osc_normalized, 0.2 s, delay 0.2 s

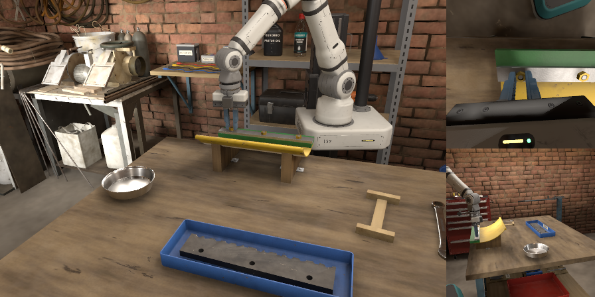R 327 -409 100, 0 1 -100, 22 97 1, 16. Base. Camera 1416 -352 529, -90 -7 -43, -6 100 -4

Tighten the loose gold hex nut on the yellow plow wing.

[-0.005, -0.001, -0.001, 0.007, -0.005, -0.667, 0.85, 0.000, 0.000, 0.000]
